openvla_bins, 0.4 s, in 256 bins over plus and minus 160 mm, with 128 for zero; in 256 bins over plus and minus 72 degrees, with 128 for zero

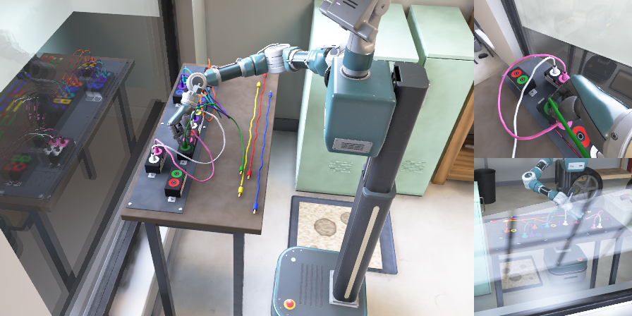R -190 -55 1595, 26 95 14, -94 29 -19, 0, tips 9 36 124, 17 56 126, 7 45 63, -10 43 56, -22 42 51. Base. Camera 1120, 0 -73 -69

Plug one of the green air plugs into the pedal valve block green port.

126 123 124 128 128 128 26 127 97 139 122 158 140 127 127 132 128 127 132 129 126 131 128 128 128
